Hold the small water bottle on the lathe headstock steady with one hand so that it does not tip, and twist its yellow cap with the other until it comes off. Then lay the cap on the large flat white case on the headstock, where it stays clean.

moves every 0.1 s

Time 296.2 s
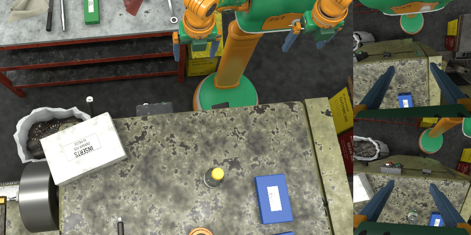C574 R512703352500600500600500508080e544664386 L583704357500600500600500508080e615669388

R501500502 L501500502
L500504497498502501500
L498510489495504502500
L496516481491507504500e517497498
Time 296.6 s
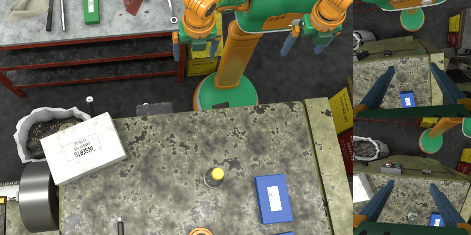C574 R512703352500600500600500508080e544664386 L582707354499600496600502504080e616669388

L494520475488509506500
L493522473486511507500
R502499501 L492522472485511507500
L491521473485511506500
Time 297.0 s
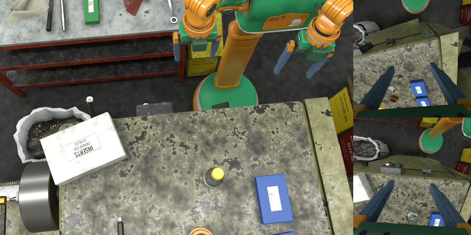C574 R512703352500600500600500508080e544664386 L578716342487597479599510488080e625668387

L491519474485511506500
L491518475485511507500
L491518476485511507500
L492517477486511506500
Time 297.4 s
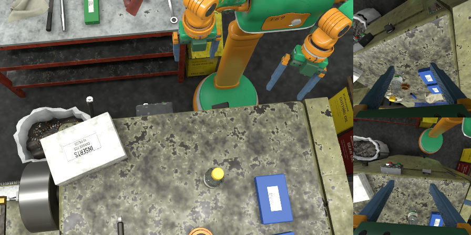C574 R512703352500600500600500508080e544664386 L574724332474589463594515470080e631669385

L492516479486511506500e509504495
L492515480486511507500e508503496
L491514481485511507500e506504495
L491512482485511506500
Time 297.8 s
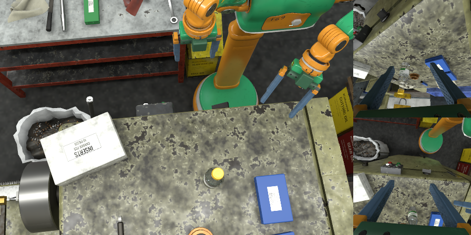C574 R512703352500600500600500508080e544664386 L569730323459577452586516452080e634671382

L491512483485511506500
L491511484486511507500
L491510485486511507500
L491510488486511506500
